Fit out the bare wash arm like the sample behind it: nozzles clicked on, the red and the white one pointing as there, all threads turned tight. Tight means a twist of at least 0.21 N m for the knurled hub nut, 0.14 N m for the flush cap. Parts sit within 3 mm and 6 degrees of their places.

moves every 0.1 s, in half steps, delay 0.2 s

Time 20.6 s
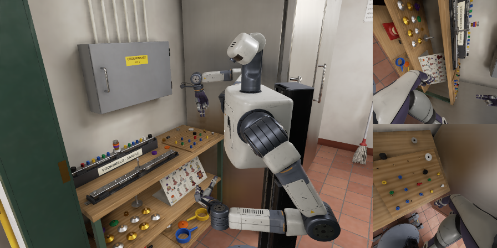C520 R517607597505582443524554581092t515492624i524599626m506601625r490540567l478539560e590549585 L515652467525474593566434464096t515512623i521394624m504394625r487393622l472396602e599639393

R486526555514486502500t500511500i500491500m500488500
R481538571520480503500t500505500i500495500m500495500
R478548584524478503500t500505500i500495500m500495500
R476556592525476505500t501508500i500497500m500497500r500500499l501500499e474514516
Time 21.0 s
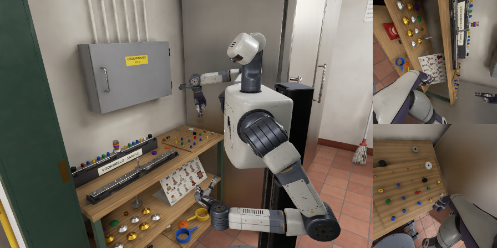C520 R514613608509587452515546587065t515506625i524586626m506587625r490540566l478539560e586549587 L515652467525474593566434464096t515512623i521394624m504394625r487393622l472396602e599639393

R476558592526476507500t500501500i500499500m500498500l501500500e476516515
R478562591525474509500t500508500i500495500m500495499l501500500e480518513
R479564590525474509500t500498500i500501500m501500500e477514512
R478566588524474512500i500501500m500501500e477518512
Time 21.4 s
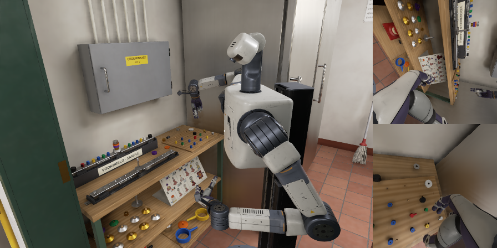C520 R510625627513594470497531595057t515511625i524583625m506584625r490540566l479539559e581552590 L515652467525475593566434464096t515512623i521394624m504394625r487393622l472396602e599639393

R478570588524476512500e475522513
R480570587523476513500
R480572583521476514500
R483566575519478515500
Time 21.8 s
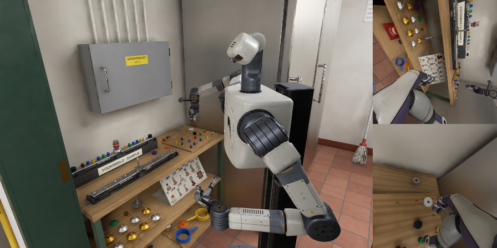C520 R505639646509599487478515596060t515509625i524584625m506584625r490540566l479539559e575556593 L515652467525475593566434464096t515512623i521394624m504394625r487393622l472396602e599639393

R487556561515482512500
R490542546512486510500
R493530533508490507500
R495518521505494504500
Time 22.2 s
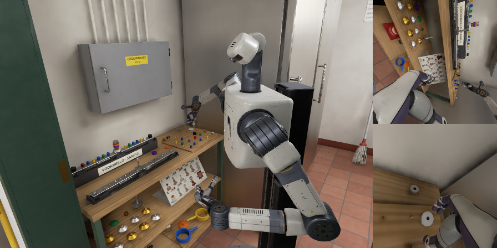C520 R502652660502600499464502593060t515509625i524584625m506584625r490540566l479539559e568560596 L515652467525475593566434464096t515512623i521394624m504394625r487393622l472396602e599639393

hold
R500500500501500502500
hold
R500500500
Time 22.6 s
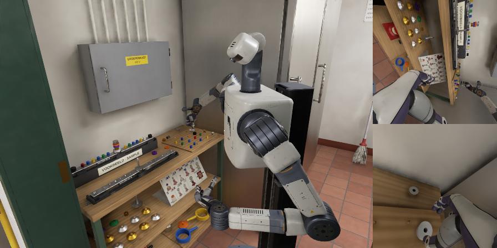C520 R501653662500600500462500592060t515509625i524584625m506584625r490540566l479539559e566561596 L515652467525474593566434464096t515512623i521394624m504394625r487393622l472396602e599639393

hold
R502500495500496500500
R507496483500484500500
R513494468500472500500e536488490
R515496460500464500500e539488489
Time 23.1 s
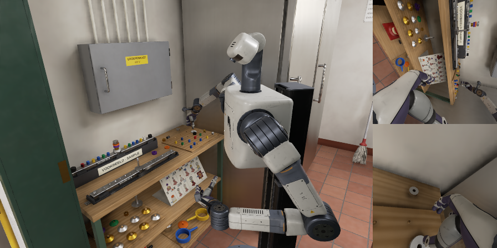C520 R501653662500600500460500592060t515509625i524584625m506584625r490540566l479539559e567560596 L515652467525474593566434464096t515512623i521394624m504394625r487393622l472396602e599639393

R516500458500464500500
R514504461500466500500
R509504470500474500500
R505504484500486500500
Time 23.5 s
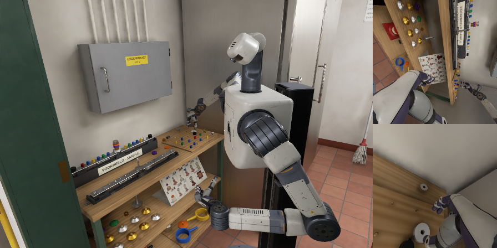C520 R505653653500600501437500577060t515509625i524584625m506584625r490540566l479539559e574557594 L515652467525474593566434464096t515512623i521394624m504394625r487393622l472396602e599639393

hold
hold
hold
R502516499t500503500i500499500m500499500
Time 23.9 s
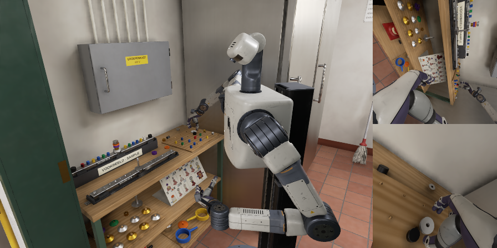C520 R506653651500600501432499573060t515509625i524584625m506584625r490540566l479539559e575556593 L515652467525474593566434464096t515512623i521394624m504394625r487393622l472396602e599639393

R504530498t500513499i500494500m500494499r500500499l500500499
R504532498t500506500i500497500m500497500r501500500l500499500
R500522500500498500500t501517498i499491499m500491499r500500498l500500498
R500514500t500494500i500502500m500502501r500500501l500500501
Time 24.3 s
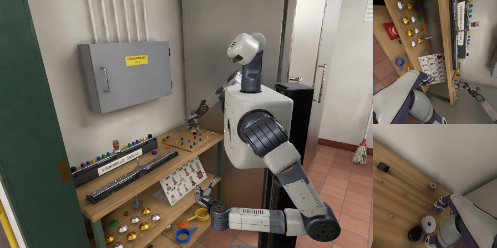C520 R506657650500600501432500573049t515516624i524581626m506581625r490540565l479539559e573558594 L515652467525474593566434464096t515512623i521394624m504394625r487393622l472396602e599639393

R500508500
hold
Rt499491500
Rt499493500i501502500
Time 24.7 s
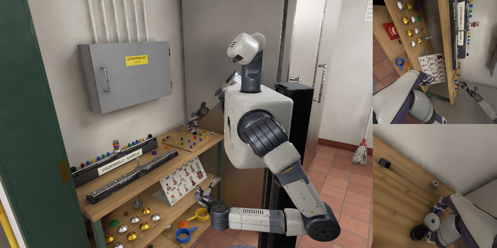C520 R506659650500600501431499573049t515517624i523581625m506580625r490540566l479539559e572558595 L515652467525474593566434464096t515512623i521394624m504394625r487393622l472396602e599639393

Rm501503500
hold
Rt500505500i500495500m500496500
R500502500t500506500
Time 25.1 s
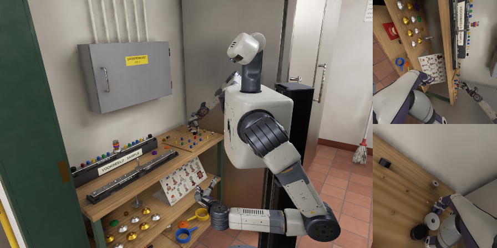C520 R506659651500600501431499573057t515510624i524582625m507582625r490540566l479539560e572558594 L515652467525474593566434464096t515512623i521394624m504394625r487393622l472396602e599639393

hold
Rt500505500i500495500m500495500
Rt500505500i500495500m500495500
R500502500i500494500m500495500
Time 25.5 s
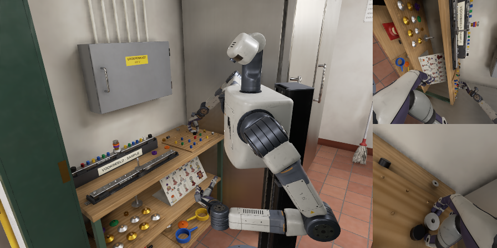C520 R506659651500600501431499573048t515514624i524578626m506576625r490540566l479539560e572558594 L515652467525474593566434464096t515512623i521394624m504394625r487393622l472396602e599639393

Rt500504500i500494500m500495500
Rt500504500i500494500m500495500
Rt500504500i499493499m500495500
Rt500499500i499493499m500499500
